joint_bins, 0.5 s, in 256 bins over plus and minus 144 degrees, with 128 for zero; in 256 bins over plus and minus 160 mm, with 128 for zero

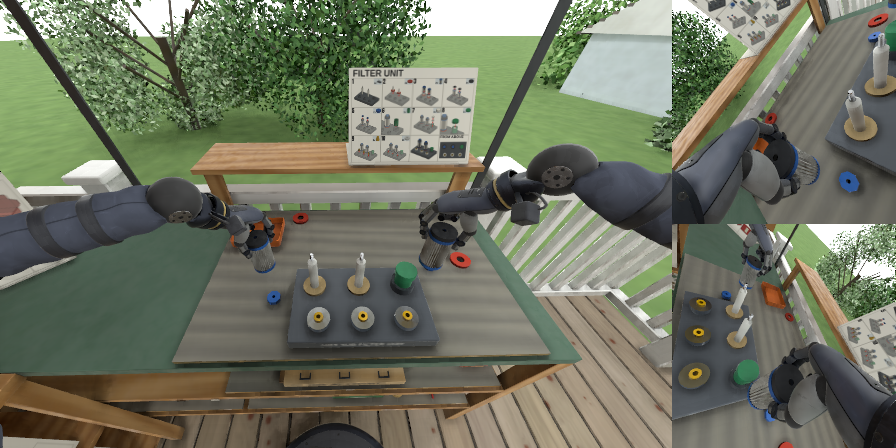R joints 100 66 -91 114 102 -59 -8, 491 -209 1055, 0 0 -100, 58 81 0, 46, tips 15 16 124, 24 78 125, 6 78 126, -10 43 56, -22 41 51. L joints 93 66 -92 123 71 -59 37, 496 215 1004, -1 0 -100, -90 43 1, 46, tips 15 -17 124, 25 -78 125, 6 -78 125, -10 -43 56, -22 -42 51. Torso joints 690. Base. Head 3 42. Camera 134 5 1408, 74 4 -67, 5 -100 0

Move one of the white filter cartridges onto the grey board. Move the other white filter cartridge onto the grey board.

120 133 120 132 104 139 152 83 128 128 128 128 128 128 128 128 128 128 128 128 128 128 128 123 130 123 124 125 138 121 83 128 129 129 128 128 128 128 128 128 128 128 128 128 128 128 129 128 128 128 128 128
